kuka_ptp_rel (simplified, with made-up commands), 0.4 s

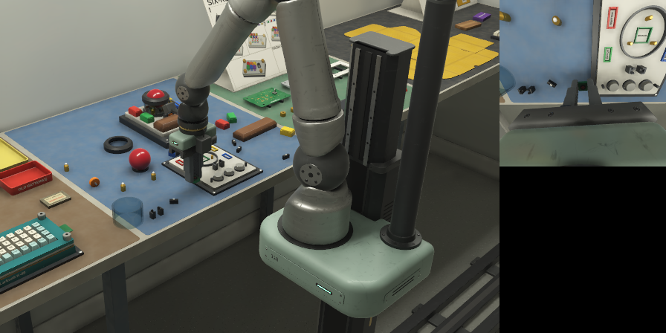R joints 72 9 -3 138 1 33 9, 122 -313 43, 0 0 -100, -100 -8 0, 17. Torso joints 447. Base. Camera 1028 763 883, -62 -61 -50, -71 70 3

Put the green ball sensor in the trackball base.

PTP_REL {A1 8.06, A2 4.79, A3 -4.70, A4 -8.40, A5 1.95, A6 3.62, A7 -11.34}
GRIP(12.2)
